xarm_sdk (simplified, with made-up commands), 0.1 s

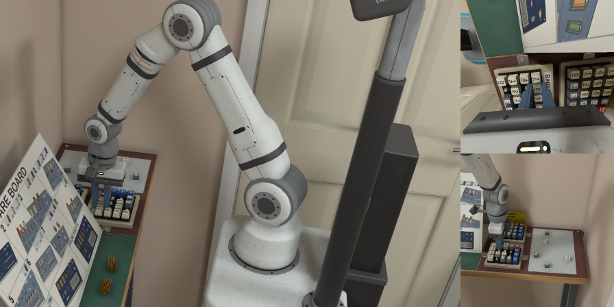R 485 -135 35, 0 0 -100, 100 9 0, 17. Base. Camera 120 1109 977, 4 -86 -51, -98 -12 13
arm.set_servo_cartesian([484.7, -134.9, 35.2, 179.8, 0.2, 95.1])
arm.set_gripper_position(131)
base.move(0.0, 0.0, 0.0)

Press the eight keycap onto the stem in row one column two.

arm.set_servo_cartesian([484.5, -134.0, 35.9, 180.0, -0.2, 95.1])
arm.set_gripper_position(208)
base.move(0.2, 0.0, 0.0)
